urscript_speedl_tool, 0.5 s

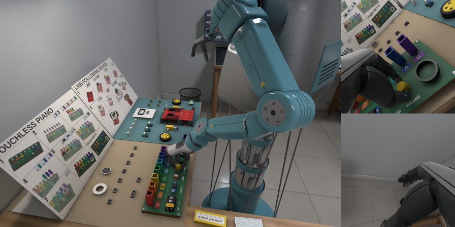R 166 413 1303, 0 100 0, -62 0 78, 96, tips 15 -12 123, 21 106 124, 4 106 125. L 17 634 626, 2 100 -1, 98 -2 -18, 8, tips 16 -31 124, 15 -63 125, 7 -45 63. Base. Camera 668, -1 53 85, 100 2 0

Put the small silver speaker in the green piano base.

speedl(in_tool([0.000, 0.000, 0.000, 0.00, 0.00, 0.00]), a=5) # right
rq_move(0) # right
set_thumb([0.000, 0.000, 0.000]) # right
set_index([0.000, 0.000, 0.000]) # right
set_middle([0.000, 0.000, 0.000]) # right
speedl(in_tool([0.001, 0.000, -0.080, 0.00, 0.00, 0.00]), a=5) # left
rq_move(202) # left
set_thumb([-0.002, 0.017, 0.000]) # left
set_index([0.001, -0.014, 0.000]) # left
set_middle([-0.002, 0.000, 0.016]) # left
set_base([0.000, 0.000, 0.000])
